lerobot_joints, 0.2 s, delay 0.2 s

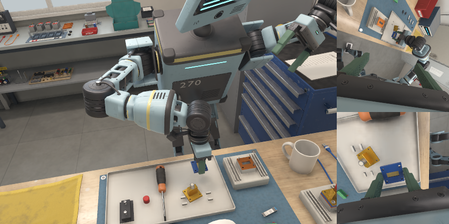R joints 126 32 -99 103 -83 84 -19, 492 -127 70, 0 1 -100, -100 3 0, 48. L joints 164 62 -100 113 -40 68 -112, 403 173 364, 16 -69 -71, 17 -69 70, 110. Torso joints 411. Base. Camera 1041 -293 740, -78 11 -61, 20 98 -7
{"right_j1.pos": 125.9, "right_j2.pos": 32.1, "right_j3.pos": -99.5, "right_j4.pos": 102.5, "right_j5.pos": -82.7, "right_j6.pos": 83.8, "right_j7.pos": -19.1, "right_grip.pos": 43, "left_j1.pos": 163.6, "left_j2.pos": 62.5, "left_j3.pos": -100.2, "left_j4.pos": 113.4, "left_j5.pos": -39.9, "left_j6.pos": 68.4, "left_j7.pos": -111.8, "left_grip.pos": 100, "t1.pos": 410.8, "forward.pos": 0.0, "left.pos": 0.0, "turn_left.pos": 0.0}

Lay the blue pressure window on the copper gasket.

{"right_j1.pos": 127.6, "right_j2.pos": 23.3, "right_j3.pos": -96.2, "right_j4.pos": 95.2, "right_j5.pos": -79.4, "right_j6.pos": 87.2, "right_j7.pos": -47.3, "right_grip.pos": 38, "left_j1.pos": 163.8, "left_j2.pos": 62.5, "left_j3.pos": -100.1, "left_j4.pos": 113.4, "left_j5.pos": -39.8, "left_j6.pos": 68.5, "left_j7.pos": -111.7, "left_grip.pos": 100, "t1.pos": 410.0, "forward.pos": 0.0, "left.pos": 0.0, "turn_left.pos": 0.0}
